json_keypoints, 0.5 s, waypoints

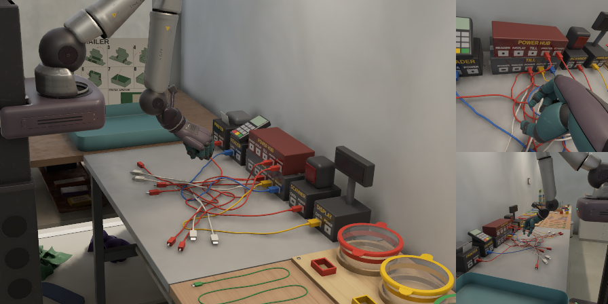R 439 -9 97, 22 34 -91, 83 -56 0, 15, tips 15 26 125, 15 67 125, 6 43 74, -10 40 66, -21 39 59. Base. Camera -266 -1655 799, 41 84 -36, 91 -42 4
{"arm": {"points": [412.0, -49.4, 206.8, 424.6, 0.6, 97.1, 453.4, -18.6, 97.1], "thumb": [14.9, 25.9, 124.5], "index": [15.3, 67.4, 125.2], "middle": [6.3, 43.4, 74.1], "ring": [-9.7, 40.2, 66.2], "little": [-21.4, 39.5, 59.1]}, "base": [0.0, 0.0, 0.000]}

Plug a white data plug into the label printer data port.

{"arm": {"points": [378.7, -2.3, 187.1, 357.9, 46.2, 77.9, 392.5, 48.4, 77.8], "thumb": [15.0, 26.2, 124.5], "index": [15.2, 67.3, 125.2], "middle": [6.2, 43.6, 73.9], "ring": [-9.8, 40.5, 65.7], "little": [-20.8, 39.5, 58.3]}}
